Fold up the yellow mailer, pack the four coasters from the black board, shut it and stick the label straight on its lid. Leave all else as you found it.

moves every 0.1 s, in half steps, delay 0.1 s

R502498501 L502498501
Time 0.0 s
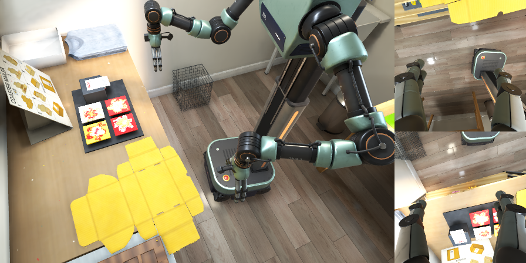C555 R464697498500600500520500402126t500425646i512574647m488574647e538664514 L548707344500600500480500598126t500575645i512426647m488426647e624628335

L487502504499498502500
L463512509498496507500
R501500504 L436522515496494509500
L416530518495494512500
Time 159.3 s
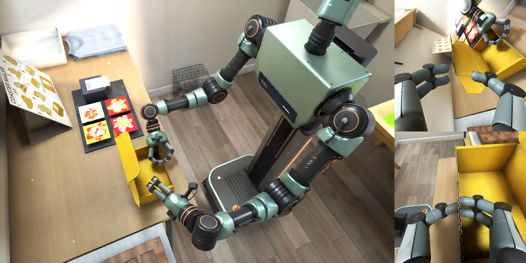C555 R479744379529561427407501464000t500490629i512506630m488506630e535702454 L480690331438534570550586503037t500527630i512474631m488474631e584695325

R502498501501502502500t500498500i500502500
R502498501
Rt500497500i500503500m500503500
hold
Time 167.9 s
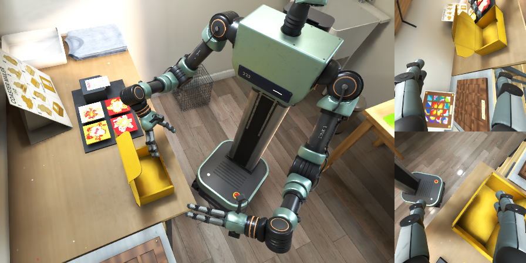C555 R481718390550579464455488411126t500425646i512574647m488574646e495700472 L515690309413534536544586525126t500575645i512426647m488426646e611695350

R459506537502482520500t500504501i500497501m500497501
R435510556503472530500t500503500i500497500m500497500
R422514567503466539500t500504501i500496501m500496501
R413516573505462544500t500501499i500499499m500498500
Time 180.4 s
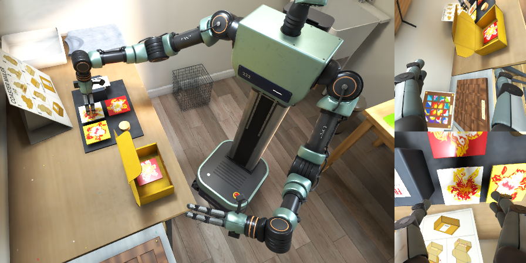C555 R386728450485599494539500408114t500434646i512565646m488565647e469672482 L515690310413534535544586525126t500575645i512426647m488426646e611695350

hold
R506496498
R506494498
hold
hold
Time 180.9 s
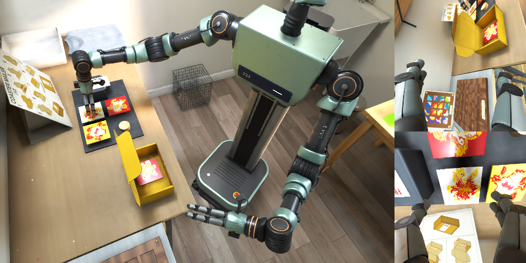C555 R386728449485599494539500408114t500434646i512565646m488565647e469672483 L515690310413534535544586525126t500575645i512426647m488426646e611695350

hold
R501532498
R501564496500498500500
R502566493
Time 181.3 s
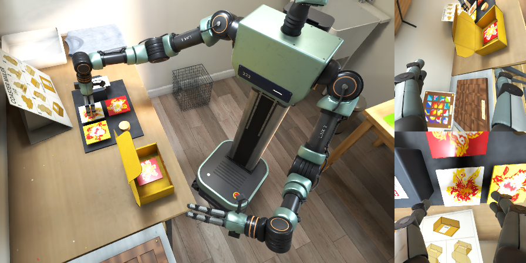C555 R386736449486599494540500408114t500434646i512565646m488565647e469674480 L515690310413534535544586525126t500575645i512426647m488426646e611695350

R501546498
R502534499
R502528501
R504514499
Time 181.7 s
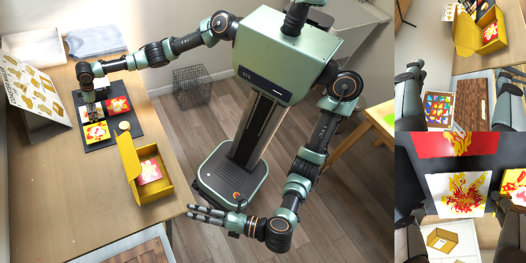C555 R385743449486599494540500408114t500434646i512565646m488565647e470675476 L515690310413534535544586525126t500575645i512426647m488426646e611695350

R504502501
hold
Rt500501500i500499500
R502496501t500504501i500496501m500497501
Rt500502500i500498500m500497500
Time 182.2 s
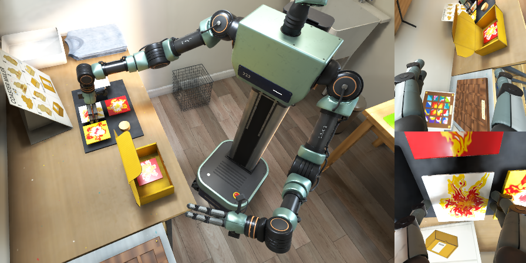C555 R386744449486599494540500408113t500435646i512564646m488565647e470675476 L515690310413534535544586525126t500575645i512426647m488426646e611695350

Rt500504501i500496501m500497501
Rt500507501i500494501m500494501
Rt500513502i500489502m500490502
Rt500519502i500485502m500486502
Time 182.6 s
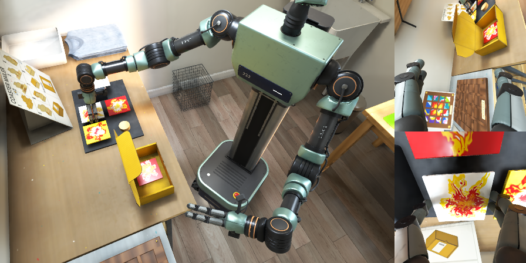C555 R385744449486599494540500408104t500439647i512560647m488560648e470675476 L515690310413534535544586525126t500575645i512426647m488426646e611695350

Rt500522501i500483502m500485502
Rm500485501
Rt500524500i500481501m500483501
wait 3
R504480501
R508462500
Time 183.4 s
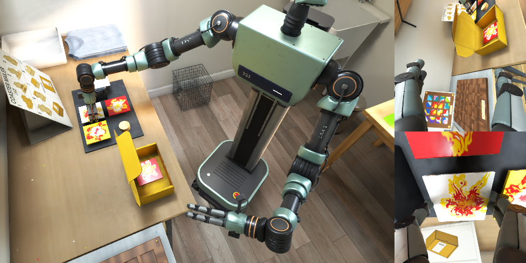C555 R386742449486599494540500408102t500440646i512559647m488559648e470675476 L515690309413534535544586525126t500575645i512426647m488426646e611695350

R531454491498498501500
R560460483498498499500
R584462475498496499500
R597462468496496499500
